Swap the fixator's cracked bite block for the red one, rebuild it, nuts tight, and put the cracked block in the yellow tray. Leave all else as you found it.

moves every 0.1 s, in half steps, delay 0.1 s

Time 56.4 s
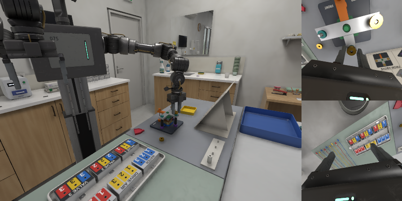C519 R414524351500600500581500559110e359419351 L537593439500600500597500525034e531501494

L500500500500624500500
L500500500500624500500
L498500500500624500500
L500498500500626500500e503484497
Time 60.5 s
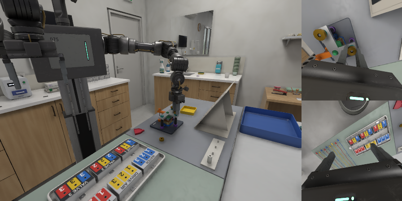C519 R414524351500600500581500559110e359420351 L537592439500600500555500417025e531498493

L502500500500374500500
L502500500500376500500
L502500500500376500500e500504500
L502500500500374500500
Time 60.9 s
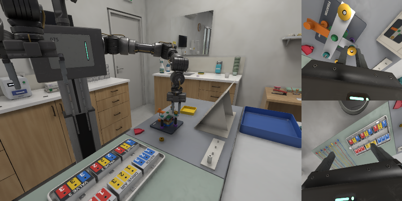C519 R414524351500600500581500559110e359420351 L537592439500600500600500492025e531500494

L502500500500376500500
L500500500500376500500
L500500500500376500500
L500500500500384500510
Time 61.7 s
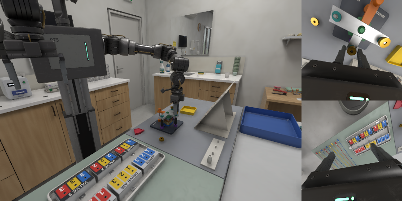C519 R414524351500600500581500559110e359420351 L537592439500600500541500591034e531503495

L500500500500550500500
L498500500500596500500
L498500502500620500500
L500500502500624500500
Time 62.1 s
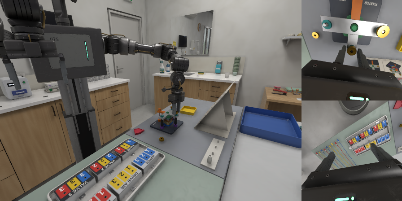C519 R414524351500600500580500559110e359420351 L537593439500600500583500555034e531502495

L500500500500624500500e503484497
L500498500500624500500
L500498498500624500500
L500500500500624500500
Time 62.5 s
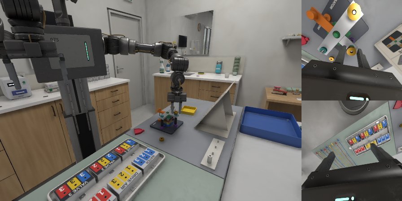C519 R414524351500600500580500559110e359420351 L537592439500600500595500469034e531499494

L500500500500624500500
L500500500500624500500
L500500500500626500500e501486494
L500500500500624498500
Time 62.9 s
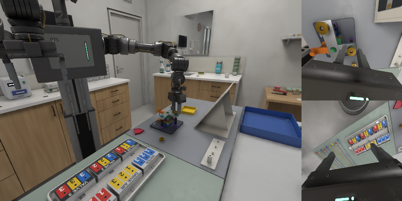C519 R414524351500600500581500559110e359420351 L537593439500600500535500407034e531498493

L498498500500624500500
L498500502500624500500
L500498500500626500500e501488494
L500500500500626500500
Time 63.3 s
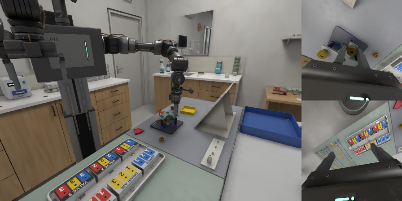C519 R414524351500600500581500559110e359420351 L537593439500600500449500414034e532495492

L500500498500626500500
L500500500500624500500e501486496
L500498500500624502500
L500498500500624502500
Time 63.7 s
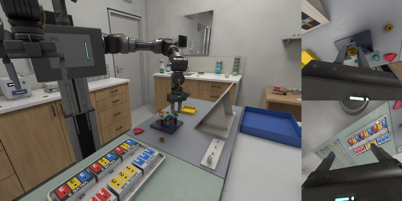C519 R414524351500600500580500559110e359420351 L537592439500600500401500486034e532493491

L498500500500626500500
L500500500498624500500e501484494
L500500502500624500500
L500498500500618500466
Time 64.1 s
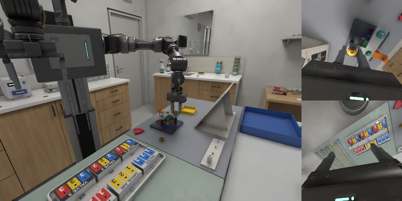C519 R414524351500600500580500559110e359420351 L537593439500600500427500569034e532490490

L498498500500588500500
L500500500500552500500
L500500500500524500500
hold
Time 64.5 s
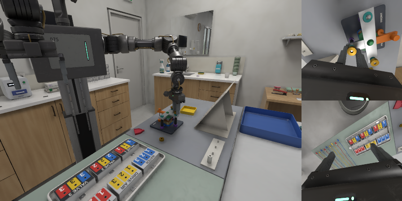C519 R414524351500600500581500559110e359420351 L537592439500600500464500593027e532489489

hold
hold
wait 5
L500502500500450500500
L500502500500400500500
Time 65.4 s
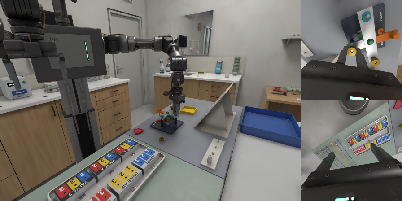C519 R414524351500600500581500559110e359420351 L537592439500600500462500593027e532489489

L500502498500376500500e499508504
L500502498500376500500
L500502498500374500500
L500500498500374500500
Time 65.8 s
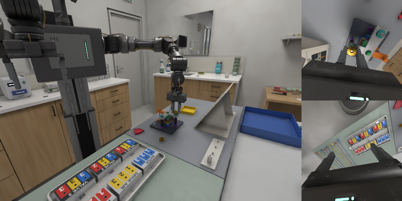C519 R414524351500600500580500559110e359420351 L537592439500600500409500542027e532491490

L500500498500376500500
L500500498500374500500
L500502498500374500500e499508504
L502502498500374500500
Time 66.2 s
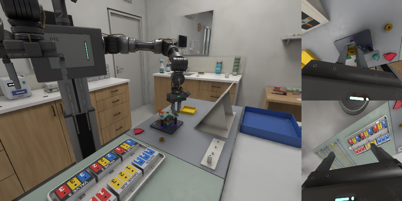C519 R414524351500600500580500559110e359420351 L537592439499600500417500445027e532494492

L502502498500376498500
L502502498500376498500
L502502498500374500500
L502502498500374500500e499504504
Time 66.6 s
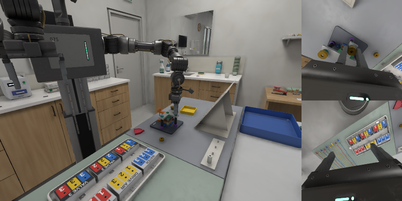C519 R414524351500600500581500559110e359420351 L537592439500600500491500400027e532497493

L502502498500374500500
L502502500500376500500
L502502500500374500500
L502502500500374500500
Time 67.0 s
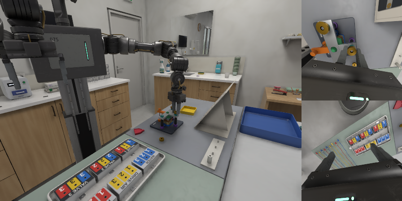C519 R414524351500600500581500559110e359420351 L537592439500600499572500431027e531499494

L502502500500376500500
L502502500502376500500e499508496
L502502500502376500500
L500502500500376500500
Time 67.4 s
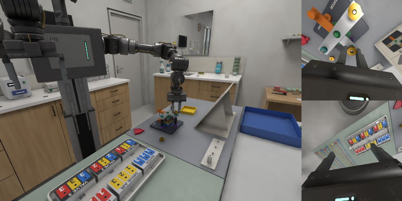C519 R414524351500600500581500559110e359420351 L537592439500600500599500513027e531501494

L500502500500376500500
L500502500500382500510e500504502
L500502500500424500508
L500502500500470500500
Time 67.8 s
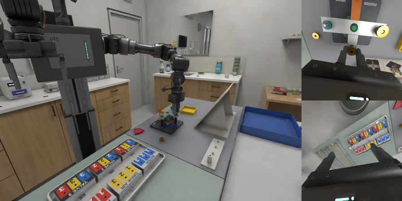C519 R414524351500600500581500559110e359420351 L537592439500600500563500578026e531502494

hold
L500498500500508500500
L500498500500550500500
L500500500500596500500
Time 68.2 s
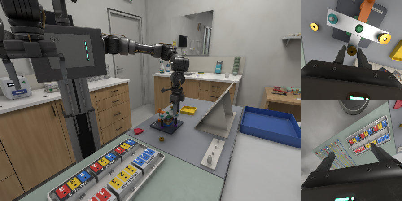C519 R414524351500600500580500559110e359420351 L537592439500600500556500583034e531502494

L500500500500620500500
L500500500500624500500
L500500500500624500500e502484500
L498500500500626500500
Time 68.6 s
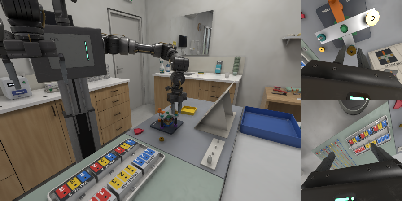C519 R414524351500600500581500559110e359420351 L537593439500600500599500513034e531500494

L498498500500626500500
L500498500500626500500
L500500500500624500500
L500500500500624500500e501490496
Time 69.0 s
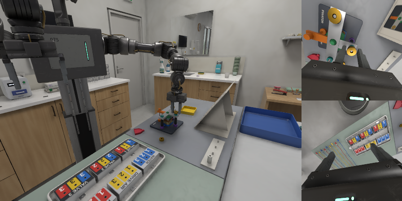C519 R414524351500600500581500559110e359420351 L537592439500600500572500430034e531499493

L500500500500624500500
L500498500500624500500
L500500500500626500500e501488494
L500500500500626500500
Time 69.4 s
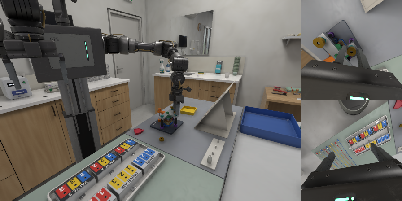C519 R414524351500600500581500559110e359420351 L537592439500600500491500400034e532496492

L500500500500624500500
L498500500500624502500
L498498500500624502500e501482496
L500500502500626500500
